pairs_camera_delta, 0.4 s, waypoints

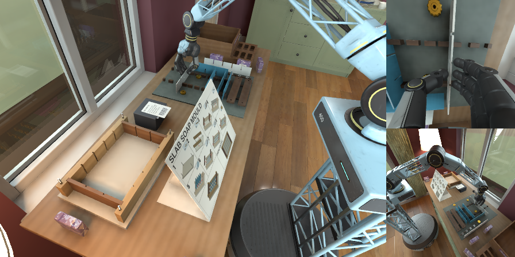R -40 -336 1231, -16 66 73, -93 -34 11, 8, tips 0 -17 176, 30 15 178, 0 14 178, -30 15 178. Base. Camera 726, 6 -69 -72

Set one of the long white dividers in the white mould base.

position x=+1 y=-3 z=-3 grip=-8 thumb thumb_x=+0 thumb_y=+10 thumb_z=-3 index index_x=+0 index_y=-8 index_z=-1 middle middle_x=+0 middle_y=-8 middle_z=-2 ring ring_x=+0 ring_y=-7 ring_z=-2 | base forward=+0 left=+0 turn_left=+0.0
